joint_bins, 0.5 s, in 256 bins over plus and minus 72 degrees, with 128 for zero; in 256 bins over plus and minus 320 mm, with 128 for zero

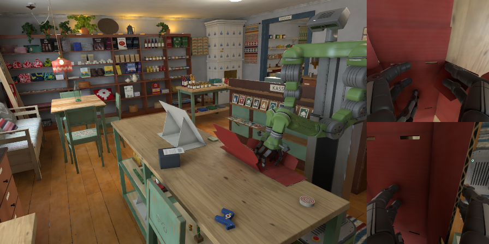R joints -25 -31 60 81 36 -120 -117, 447 -58 -1, 22 1 -97, -97 -2 -22, 119, tips 18 -68 146, 18 67 147, -18 68 147, -18 -68 146. L joints -14 -3 50 67 54 -130 -120, 551 52 39, 14 -16 -98, 99 -5 15, 66, tips 18 41 142, 18 -41 142, -18 -41 143, -18 40 143. Torso joints 705. Base. Camera 1427 818 607, -44 -85 -29, -88 47 -5

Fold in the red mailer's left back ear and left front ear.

128 128 128 128 128 128 128 210 128 128 128 128 128 128 128 128 128 128 128 128 137 121 136 128 135 115 128 133 128 128 128 128 128 128 128 128 128 128 128 128 128 128 128 128
